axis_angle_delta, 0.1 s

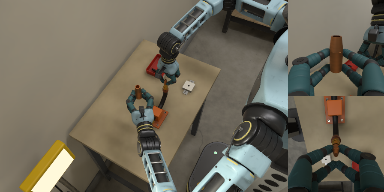R 455 -24 982, 0 0 -100, 100 -5 0, 6, tips 18 -11 129, 19 11 130, -19 5 128, -19 -5 128. L 500 141 1047, 64 -77 0, -77 -64 0, 19, tips 18 18 130, 19 -17 130, -19 -18 130, -19 18 130. Base. Camera 162 584 1904, 31 -44 -84, -86 -50 -6

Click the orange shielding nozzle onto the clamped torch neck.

right position: -1.1 0.4 0.0; rotation: 0.01 0.01 -1.00 36.0; gripper: 0.0; thumb: 0.0 2.5 -1.4; index: 0.0 -3.7 -2.7; middle: 0.0 -3.0 -2.3; ring: 0.0 3.0 -2.3
left position: -0.1 0.0 0.1; rotation: 0.61 -0.79 0.10 0.1; gripper: 0.4; thumb: 0.0 -2.6 -1.2; index: 0.1 4.0 -2.7; middle: 0.1 4.0 -2.8; ring: 0.1 -4.1 -2.8
base: 0.0 0.0 0.0
